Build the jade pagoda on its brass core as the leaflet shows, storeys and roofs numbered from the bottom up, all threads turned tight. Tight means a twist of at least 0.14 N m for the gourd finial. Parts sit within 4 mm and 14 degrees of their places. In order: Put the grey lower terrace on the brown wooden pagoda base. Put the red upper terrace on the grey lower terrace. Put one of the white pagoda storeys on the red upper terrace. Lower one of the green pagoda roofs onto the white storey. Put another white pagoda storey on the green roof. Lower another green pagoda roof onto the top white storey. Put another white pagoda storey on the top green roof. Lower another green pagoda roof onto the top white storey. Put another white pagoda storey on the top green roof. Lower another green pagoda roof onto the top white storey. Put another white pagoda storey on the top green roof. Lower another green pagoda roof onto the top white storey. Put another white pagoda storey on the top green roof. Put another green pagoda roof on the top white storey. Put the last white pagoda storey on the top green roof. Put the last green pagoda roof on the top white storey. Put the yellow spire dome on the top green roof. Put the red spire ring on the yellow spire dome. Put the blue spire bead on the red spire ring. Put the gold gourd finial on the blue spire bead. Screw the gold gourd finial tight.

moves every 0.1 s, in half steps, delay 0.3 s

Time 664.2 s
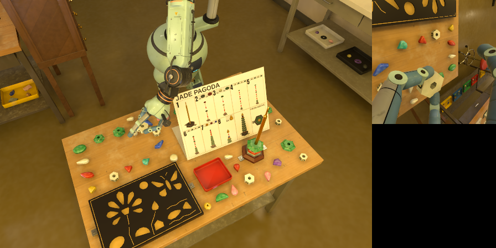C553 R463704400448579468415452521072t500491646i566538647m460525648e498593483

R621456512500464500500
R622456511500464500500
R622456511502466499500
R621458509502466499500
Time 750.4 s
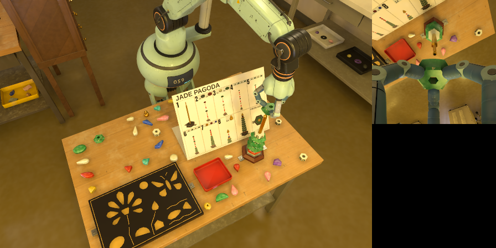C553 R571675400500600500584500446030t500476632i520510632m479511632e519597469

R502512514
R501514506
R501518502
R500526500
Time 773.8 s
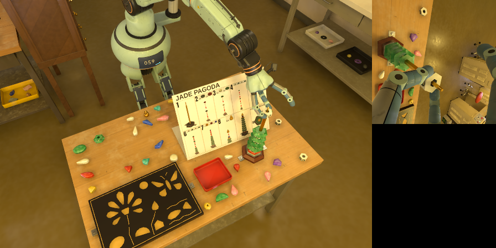C553 R574686409546579460508452413066t500490647i566538647m468520650e490615498

R500524500
R500526500
R500526500
R500528500
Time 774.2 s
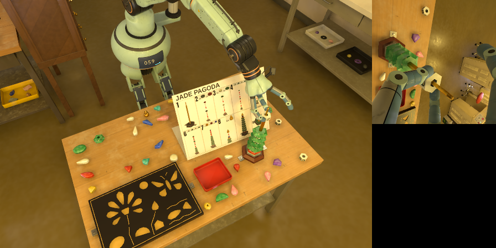C553 R574690409546579461509452413066t500490647i566538647m468520650e491616497

R500530500
R500538500
R500544500
R500544500
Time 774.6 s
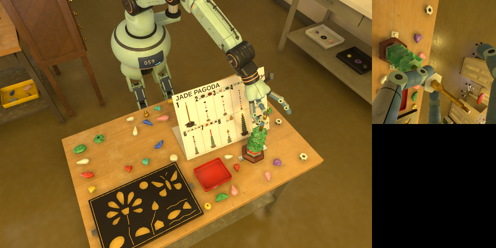C553 R574696409546579460508452413066t500490647i566538647m468520650e491618497

R500542500
R500530500
R500520500
R500510500
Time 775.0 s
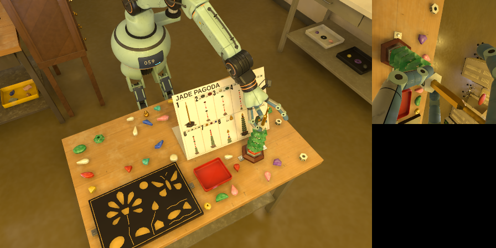C553 R574706409546579460509452413066t500490647i566538647m468520650e492622495

hold
hold
Rt500486502i495498500m494502497
R498500501t500466500i490495500
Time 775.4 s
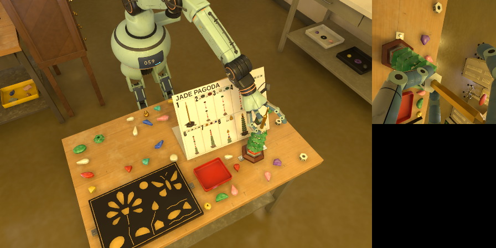C553 R574710409546579460508452413066t500490647i566538647m468520650e493624494

R497498504i490495500
R495496504i491495499
R494490505i491494500
R489484510i490494500
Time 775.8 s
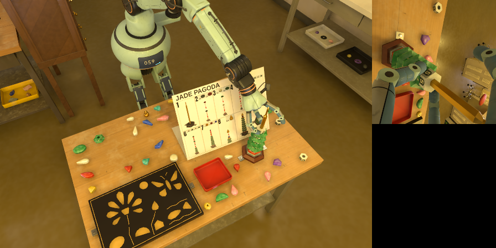C553 R574709410546579460508452413078t500470648i560535647m464521647e493624494

R481474516t500499500i490494500
R473462524501500502500t500495500i491495500m496502500
R463446535504500503500
R454432544504498505500
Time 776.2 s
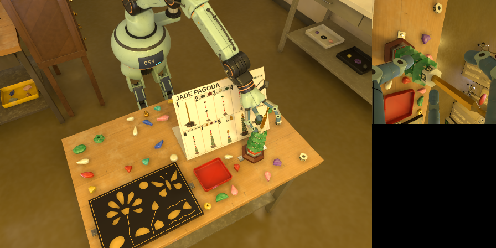C553 R572707411546579460508452413079t500456647i549528647m462522647e492621495

R448416553506498508500m498501500
R443406562510498511500
R441402568512498512500
R438404571512498512500
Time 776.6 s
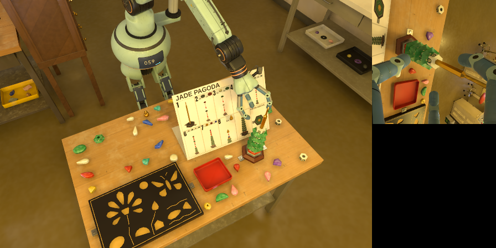C553 R563694419545581462510453412080t500452647i542524647m459523647e486607501

R434412575511498515500
R434420580511496515500
R432436585513496514500
R431458583513498514500
